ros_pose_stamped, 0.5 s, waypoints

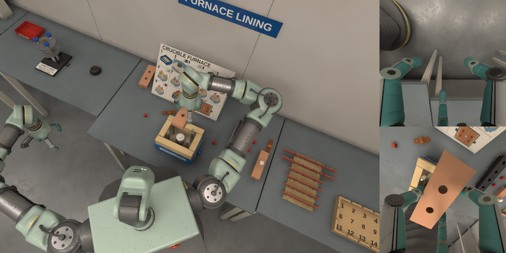R 407 -282 1059, -1 -2 -100, -74 -67 2, 70, tips 0 -47 149, 36 19 147, -36 19 147. L 564 357 881, 1 0 -100, 25 97 0, 94, tips 0 55 147, 48 -28 147, -48 -27 147. Base. Camera -66 -64 1953, 41 -20 -89, -33 -94 6
right_pose: {position: {x: 0.4066, y: -0.2819, z: 1.0587}, orientation: {x: 0.914, y: -0.406, z: 0.000, w: 0.010}}
right_gripper: {position: 0.0696}
right_thumb: {thumb_x: 0.0000, thumb_y: -0.0468, thumb_z: 0.1485}
right_index: {index_x: 0.0359, index_y: 0.0194, index_z: 0.1469}
right_middle: {middle_x: -0.0359, middle_y: 0.0193, middle_z: 0.1472}
left_pose: {position: {x: 0.5638, y: 0.3571, z: 0.8809}, orientation: {x: 0.126, y: 0.992, z: 0.000, w: 0.003}}
left_gripper: {position: 0.0944}
left_thumb: {thumb_x: 0.0000, thumb_y: 0.0550, thumb_z: 0.1470}
left_index: {index_x: 0.0478, index_y: -0.0277, index_z: 0.1467}
left_middle: {middle_x: -0.0481, middle_y: -0.0273, middle_z: 0.1468}
base: {forward: 0.0000, left: 0.0000, turn_left: 0.000}

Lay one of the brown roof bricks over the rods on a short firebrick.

right_pose: {position: {x: 0.3967, y: -0.2319, z: 0.9913}, orientation: {x: 0.926, y: -0.378, z: -0.004, w: 0.009}}
right_gripper: {position: 0.0549}
right_thumb: {thumb_x: 0.0000, thumb_y: -0.0254, thumb_z: 0.1447}
right_index: {index_x: 0.0327, index_y: 0.0050, index_z: 0.1443}
right_middle: {middle_x: -0.0323, middle_y: 0.0038, middle_z: 0.1440}
left_pose: {position: {x: 0.5640, y: 0.3577, z: 0.8805}, orientation: {x: 0.126, y: 0.992, z: 0.000, w: 0.003}}
left_gripper: {position: 0.0946}
left_thumb: {thumb_x: 0.0000, thumb_y: 0.0548, thumb_z: 0.1469}
left_index: {index_x: 0.0483, index_y: -0.0280, index_z: 0.1464}
left_middle: {middle_x: -0.0484, middle_y: -0.0274, middle_z: 0.1468}
